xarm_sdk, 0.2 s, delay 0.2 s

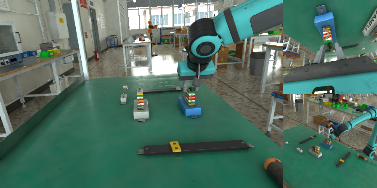R 661 -285 95, 10 -57 -82, 98 18 0, 32. Base. Camera 714 396 314, 18 -93 -33, -98 -17 -6
arm.set_servo_cartesian([661.1, -285.3, 94.6, -179.7, 35.0, 100.8])
arm.set_gripper_position(251)
base.move(0.0, 0.0, 0.0)

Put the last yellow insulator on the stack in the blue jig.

arm.set_servo_cartesian([669.6, -245.7, 128.5, -179.7, 35.1, 100.7])
